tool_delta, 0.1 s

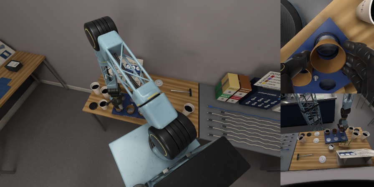R -200 1074 551, -1 100 2, -57 -3 82, 71, tips 0 -47 176, 30 43 178, 0 48 178, -30 43 178. Base. Camera 1176, 0 84 54, 100 0 0

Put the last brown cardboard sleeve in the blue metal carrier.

R506498513500500500485t500503500i500500500m500495500r500500500 B500500500
